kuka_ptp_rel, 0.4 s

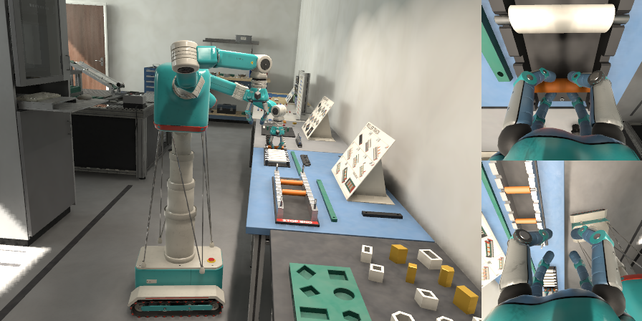R joints 67 117 -60 122 112 -86 -101, 303 -480 303, 1 -1 -100, -57 82 -1, 42, tips 0 -28 123, 28 0 123, 0 27 123, -27 0 123. L joints 67 37 -75 70 -102 75 -99, 537 209 30, 1 0 -100, -82 -58 -1, 29, tips 0 21 122, 21 0 122, 0 -21 122, -21 0 122. Torso joints 482. Base. Camera 70 -1944 559, 12 95 -27, 99 -11 6

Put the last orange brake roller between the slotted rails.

R: GRIP(42.2)
L: PTP_REL {A1 1.26, A2 2.81, A3 0.86, A4 4.65, A5 0.96, A6 2.32, A7 3.93}
L: GRIP(14.3)
L: SET_thumb({thumb_x 0.0, thumb_y 2.3, thumb_z 1.1})
L: SET_index({index_x 1.8, index_y 0.0, index_z 1.2})
L: SET_middle({middle_x 0.0, middle_y -1.6, middle_z 0.5})
L: SET_ring({ring_x -1.9, ring_y 0.0, ring_z 0.5})
